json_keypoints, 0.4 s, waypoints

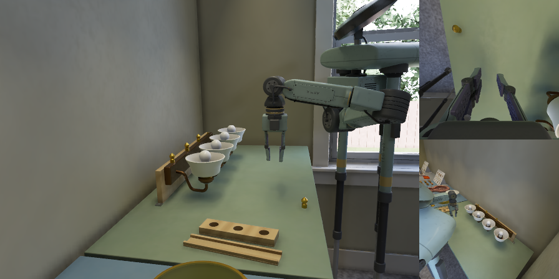R 593 143 147, 1 0 -100, 89 -46 1, 32. Base. Camera 1082 1165 454, -23 -95 -21, -97 25 -5
{"arm": {"points": [592.0, 143.0, 266.7, 569.9, 154.7, 146.6, 615.8, 131.2, 146.9]}, "base": [0.0, 0.0, 0.000]}

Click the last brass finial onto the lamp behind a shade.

{"arm": {"points": [554.5, 278.9, 196.0, 531.4, 290.9, 76.0, 577.3, 267.4, 75.9]}}
